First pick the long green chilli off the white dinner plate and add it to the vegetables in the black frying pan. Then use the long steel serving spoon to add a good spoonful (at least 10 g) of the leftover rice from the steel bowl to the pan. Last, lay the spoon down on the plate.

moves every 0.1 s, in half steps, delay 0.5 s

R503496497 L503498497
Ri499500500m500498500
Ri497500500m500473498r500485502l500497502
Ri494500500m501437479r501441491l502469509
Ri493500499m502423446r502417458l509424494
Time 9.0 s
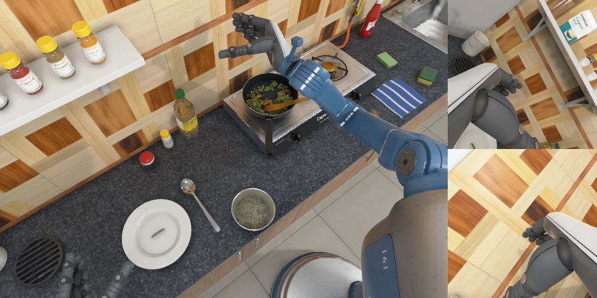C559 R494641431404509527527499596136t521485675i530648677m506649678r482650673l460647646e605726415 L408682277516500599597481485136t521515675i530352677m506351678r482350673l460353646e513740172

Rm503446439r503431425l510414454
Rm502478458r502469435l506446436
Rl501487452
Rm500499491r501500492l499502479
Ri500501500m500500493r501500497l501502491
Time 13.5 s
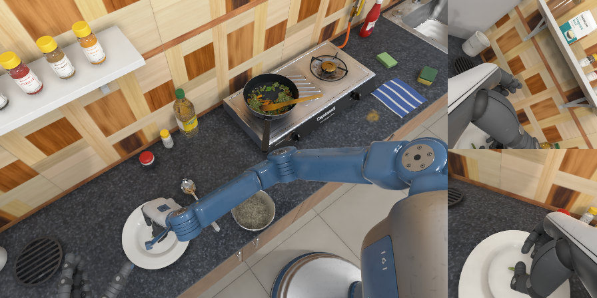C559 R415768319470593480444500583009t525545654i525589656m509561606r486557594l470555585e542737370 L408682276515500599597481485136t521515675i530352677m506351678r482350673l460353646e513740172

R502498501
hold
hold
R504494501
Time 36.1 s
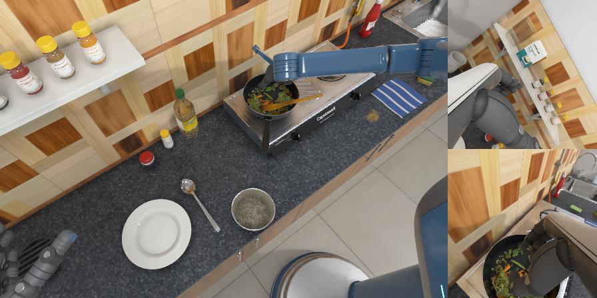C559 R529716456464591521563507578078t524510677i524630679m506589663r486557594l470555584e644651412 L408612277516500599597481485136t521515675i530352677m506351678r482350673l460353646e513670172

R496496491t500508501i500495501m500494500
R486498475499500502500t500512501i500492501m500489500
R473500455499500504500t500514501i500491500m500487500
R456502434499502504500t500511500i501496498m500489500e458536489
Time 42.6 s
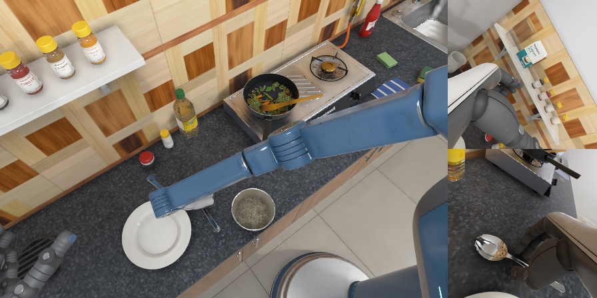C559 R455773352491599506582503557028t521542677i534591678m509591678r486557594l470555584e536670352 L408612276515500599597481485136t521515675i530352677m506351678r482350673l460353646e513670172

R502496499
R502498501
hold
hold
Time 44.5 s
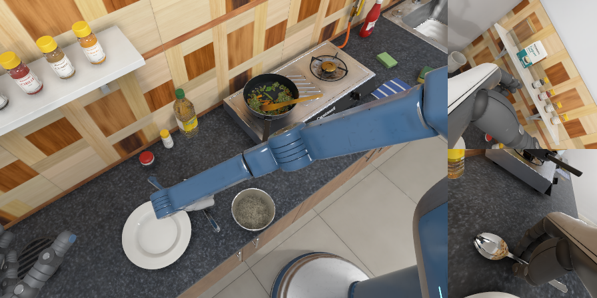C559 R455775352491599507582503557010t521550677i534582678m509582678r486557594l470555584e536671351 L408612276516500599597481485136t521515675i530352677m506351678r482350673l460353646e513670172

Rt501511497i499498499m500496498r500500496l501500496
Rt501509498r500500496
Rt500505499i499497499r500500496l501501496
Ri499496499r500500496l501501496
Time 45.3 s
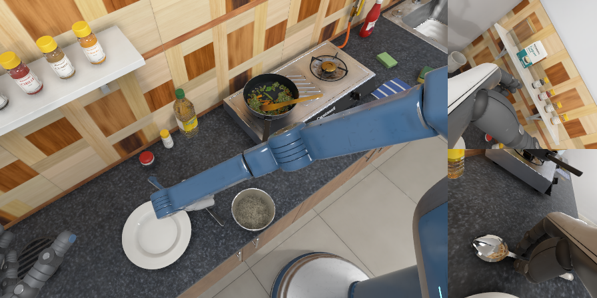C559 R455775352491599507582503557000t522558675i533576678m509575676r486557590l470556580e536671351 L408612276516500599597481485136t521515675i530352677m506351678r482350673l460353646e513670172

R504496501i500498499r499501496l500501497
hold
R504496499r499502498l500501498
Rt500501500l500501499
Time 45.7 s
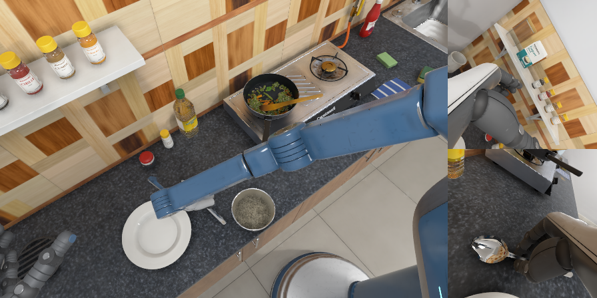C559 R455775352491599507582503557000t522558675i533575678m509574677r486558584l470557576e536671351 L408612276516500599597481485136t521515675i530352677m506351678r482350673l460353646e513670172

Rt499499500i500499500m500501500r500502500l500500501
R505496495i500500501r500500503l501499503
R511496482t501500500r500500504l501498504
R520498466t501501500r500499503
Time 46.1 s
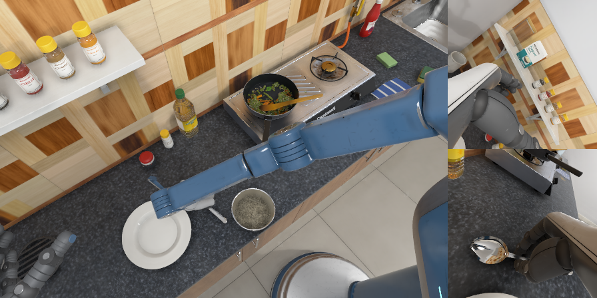C559 R455775353491599507582503557000t522558675i533574677m509574677r486558581l469558573e536671351 L408612276516500599597481485136t521515675i530352677m506351678r482350673l460353646e513670172

R525498453i500499499r500500502l501499502
R527498445499500502500t500501500
R528498441499500502500m500499500r500500501l501500501
R530500442t500502500
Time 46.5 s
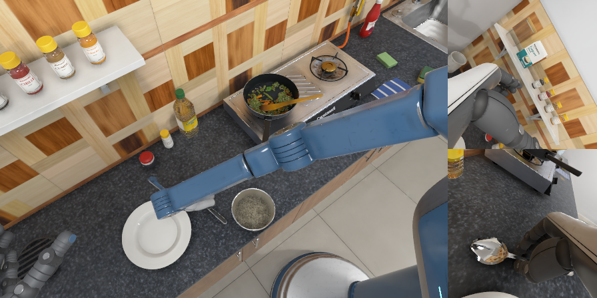C559 R456775352491599507582504557000t521557675i534575678m509575677r486559582l469558574e537671351 L408612276516500599597481485136t521515675i530352677m506351678r482350673l460353646e513670172

R530498444499500502500i499498499r500500499
R532498444t500503499l500501499e515518467
R530498442m500499500r500501498l500501498e519522453
R528500441t500503499r500501497l500501498e521524446
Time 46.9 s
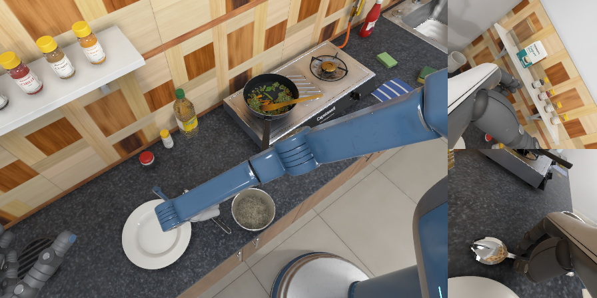C559 R461775341490599506582504557000t522557676i534575678m509575677r486559585l470557577e541675350 L408612276516500599597481485136t521515675i530352677m506351678r482350673l460353646e513670172

R530500442e523524446
R530500442501500502500l501500499e523520446
R530498442t501504499m499498499r499501498l501501498e523518446
R529498446l500501498e520516448
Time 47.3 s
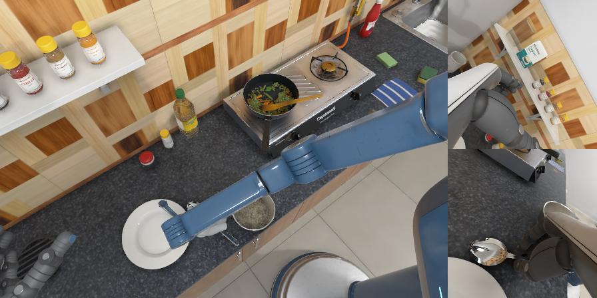C559 R467775328489599506582505557000t521558676i533575677m509575677r486559585l469558577e546679345 L408612276516500599597481485136t521515675i530352677m506351678r482350673l460353646e513670172

R527498447499500502500t501503499e518512449
R523500454m500499500e514508456
R520500466t500501500l501500500e507504465
R514498479i500499500m501500500e502502476
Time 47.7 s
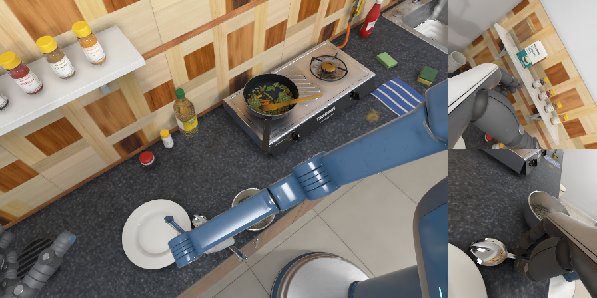C559 R473775316489599506582506557000t521558676i533575677m509574677r486560582l469558575e553685335 L408612276516499599597481485136t521515675i530352677m506351678r482350673l460353646e513670172

Rt500501500i500499500m500500499l500500501
Rt500500499i500501500m500501500l499500500
Rt500499500l500500499
Ri500502500m500501500l501500500
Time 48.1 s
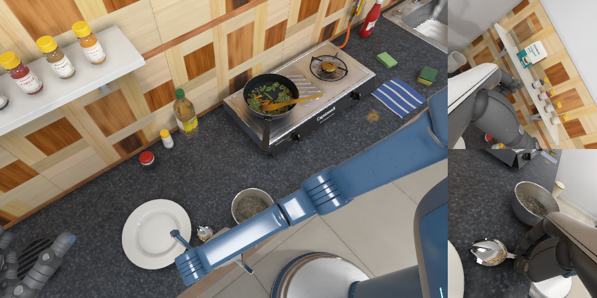C559 R478775304488599506582507557000t521559676i533575677m508574677r485561581l469559573e560690324 L408612276516499599597481485136t521515675i530352677m506351678r482350673l460353646e513670172

Rt500498500i500502500m500502500l501500500
Rt500496500i500505500m500505500
Rt500491500i500509500m500512500r500500504l501498505
Rt500487501i500511501m500515500r501497508l500499505
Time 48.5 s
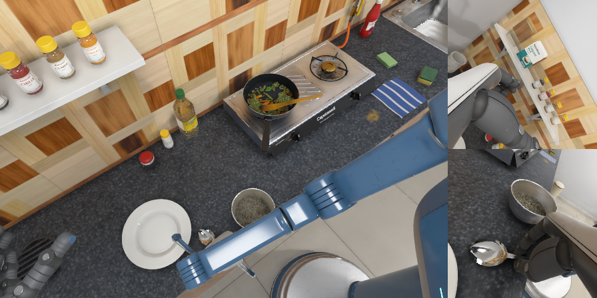C559 R479775303488599506582507557000t521558675i533575678m509575677r485561581l468559573e560690323 L408612276516500599597481485136t521515675i530352677m506351678r482350673l460353646e513670172

Rt500486501i500512501m500518500r500499506l501498507
Ri500509501m500509501r500501505l500500504
Ri500505500m500502501r500500503l501500502
Rr500500503l501500502
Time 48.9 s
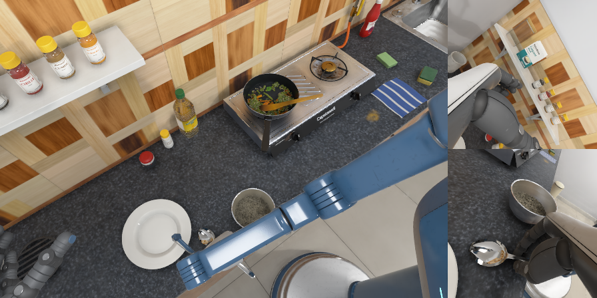C559 R479775303488599506582507557003t521555676i533579677m509579677r485561581l468559573e560690323 L408612276516500599597481485136t521515675i530352677m506351678r482350673l460353646e513670172

Rr500499502
Rm500499500r500499502l500500502
Rl500499502
Rr500499502
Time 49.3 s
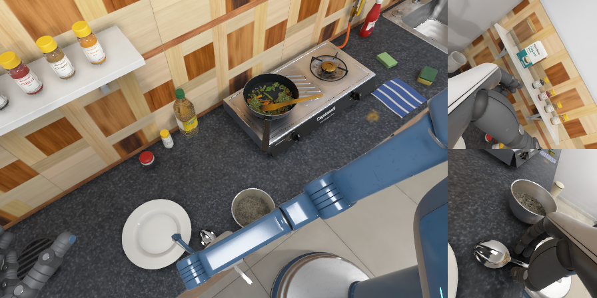C559 R479775303488599506582507557033t521540677i533593679m509596677r486560589l469557581e560690323 L408612276515500599597481485136t521515675i530352677m506351678r482350673l460353646e513670172

Rl501499501
Rr500499501l501499501
R507496498499500504500
R512490493495498509500
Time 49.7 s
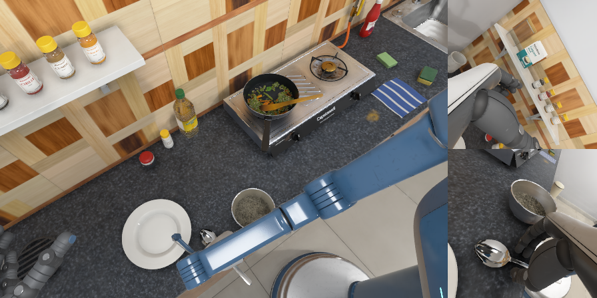C559 R479775303488599506582507557033t521539677i533594678m509594678r486558593l469556584e560690323 L408612276516500599597481485136t521515675i530352677m506351678r482350673l460353646e513670172

R523484490490496516500
R533482484484496521500
R541484480483494526500
R545492481481492530500
R545500481480492530500
R544504483477492531500
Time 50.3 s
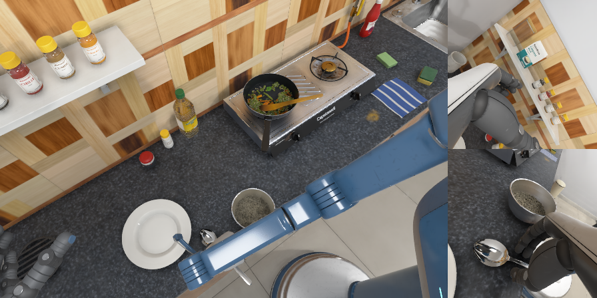C559 R479774302485599505581510557033t521539677i533594678m509594678r486557594l470555585e563691324 L408612276516499599597481485136t521515675i530352677m506351678r482350673l460353646e513670172

R544506483479492532500
R544508483479492532500e604506528
R542508482479492532500
R537510487479492532500
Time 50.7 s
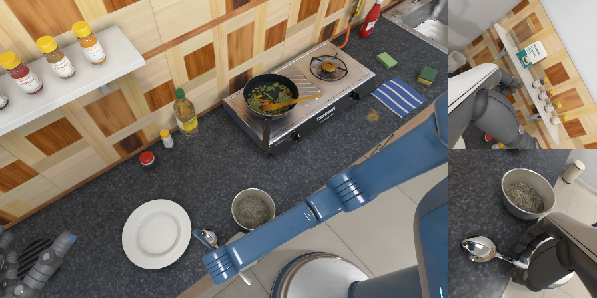C559 R486771297467594492575531558033t521539677i533594678m509594678r486557594l470555585e582697331 L408612276516499599597481485136t521515675i530352677m506351678r482350673l460353646e513670172

R531514492477492531500e600490513
R526520497477492533500e606490485
R520526501479492534500e595488486
R515528506479492532500e577486492
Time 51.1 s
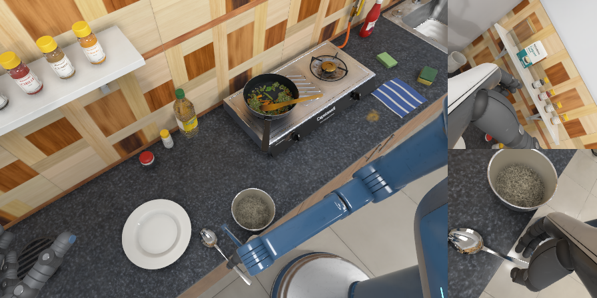C559 R495772291446580474560558554033t521539677i533594678m509594678r486557594l470555585e610699339 L408612276516500599597481485136t521515675i530352677m506351678r482350673l460353646e513670172

R512530509479492532500e561486498
R510534509479494532500e547488502
R509532506481494532500e533492501
R502528501482494528500e514496504
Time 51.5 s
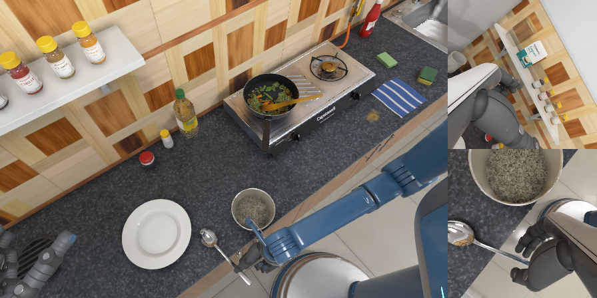C559 R499774289434563460545576547033t521539677i533594678m509594678r486557594l470555585e626698340 L408612276516500599597481485136t521515675i530352677m506351678r482350673l460353646e513670172

R495522497485494523500e495500509
R490514491489496518500e480502513
R491508489493498511500e478504511
Re484504506
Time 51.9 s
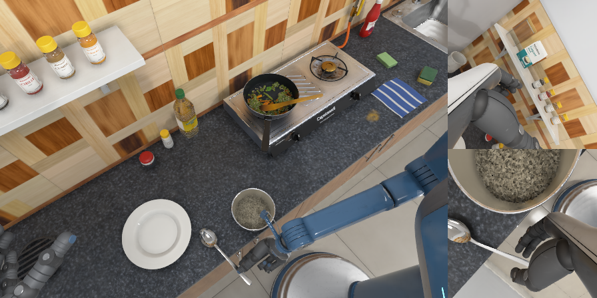C559 R500780289423536447520592534033t521539677i533594678m509594678r486557594l470555585e642694339 L408612276516500599597481485136t521515675i530352677m506351678r482350673l460353646e513670172

R501500498
hold
hold
hold
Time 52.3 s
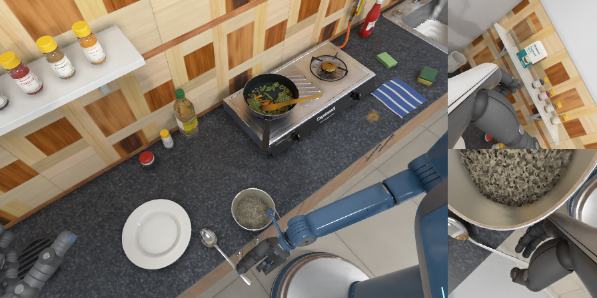C559 R498783287421519442505597525033t521539677i533594678m509594678r486557594l470555585e641694341 L408612276516500599597481485136t521515675i530352677m506351678r482350673l460353646e513670172

R502500501
hold
R500500500
hold
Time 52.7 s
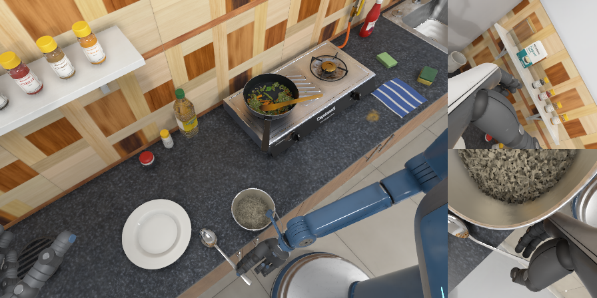C559 R497784286421517441503597524033t521539677i533594678m509594678r486557594l470555585e640695341 L408612276516500599597481485136t521515675i530352677m506351678r482350673l460353646e513670172

hold
hold
hold
Rt500502500i500498500m500498500
R500500500t500505500i500494500m500495500
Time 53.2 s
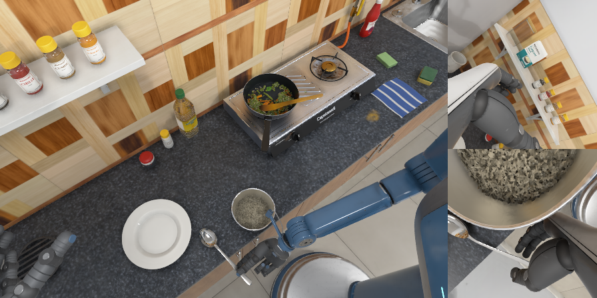C559 R497784286421517441503597524033t521539677i533594678m509594678r486557594l470555585e640695341 L408612276515500599597481485136t521515675i530352677m506351678r482350673l460353646e513670172

Rt500505500m500495500
Rt500505500i500494500m500495500
Rt500504500i500494500m500495500
Rt500504500i500494500m500495500
Rt500504500i500494500m500495500
Rt500505500i500494500m500495500
Rt500505500i500494500m500495500
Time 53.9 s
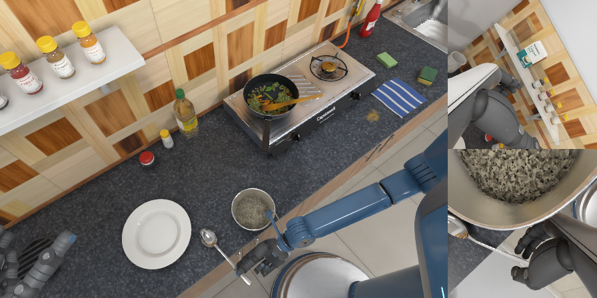C559 R497784286421517441503597524025t521543677i533589678m509590678r486557594l470555585e639695341 L408612276515500599597481485136t521515675i530352677m506351678r482350673l460353646e513670172

Rt500505500i500494500m500495500
Rt500505500i500495500m500495500
Rt500505500m500495500
Rt500501499i500497499m500499499
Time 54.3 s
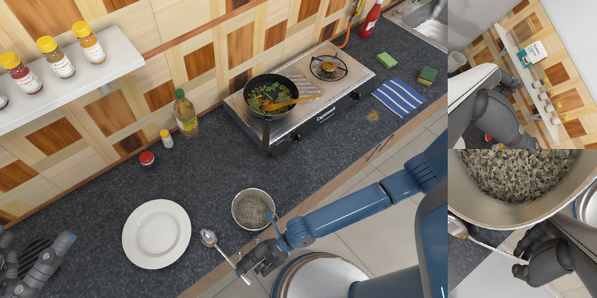C559 R497784286421517441503597524012t521549677i533581678m509583678r486557594l470555585e639695341 L408612276516500599597481485136t521515675i530352677m506351678r482350673l460353646e513670172

Rt501510496i499493497m500496497r500500498l500501498
R502496501t502520492i497489495m499491495r500500496l501500496
R502486501t503528489i496487494m499488494r500500496l501501496
R502474501t503526490r500500496l501501496
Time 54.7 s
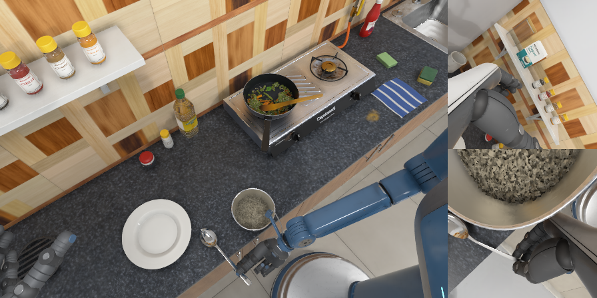C559 R497784286421517441503597524001t522554677i534575679m509577678r486557594l470555585e639695341 L408612276516500599597481485136t521515675i530352677m506351678r482350673l460353646e513670172

R504460501i497487495m499490495r500500496l501501496
R502446499i497486494r500501496e513496506
R500434500496500499500i497485494r500501496l500501497
R500426500494500498500i496484493m500492496r500501496l500501497
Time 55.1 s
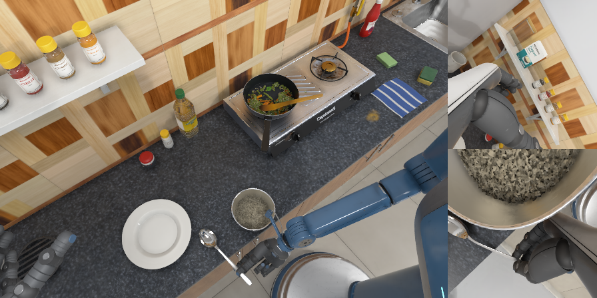C559 R497784286421517441503597524000t522555676i534573678m509575677r486557592l470556583e639695341 L408612276516500599597481485136t521515675i530352677m506351678r482350673l460353646e513670172

R500424500495500497500
R501428498494500498500t502525490r499501496l500501497e507494514
R498442499496500501500
R500458500496500501500
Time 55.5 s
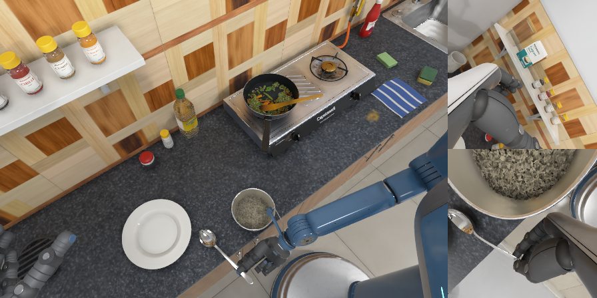C559 R497775286421518441504597524000t522556676i534575679m508573676r486557586l470557577e644693342 L408612276516499599597481485136t521515675i530352677m506351678r482350673l460353646e513670172

R500478500r500502499l500501499
R502492501
hold
Rr500502499
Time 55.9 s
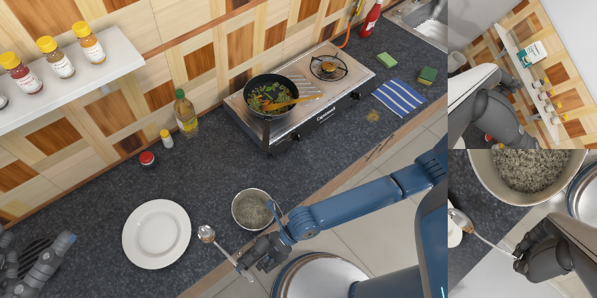C559 R497759286421518441508598520000t522556676i534575678m509573677r486558581l469558574e647692344 L408612276516500599597481485136t521515675i530352677m506351678r482350673l460353646e513670172

R504496501
R515484506496498499500
R529466516491498494500
R545448527484498490500e533482525
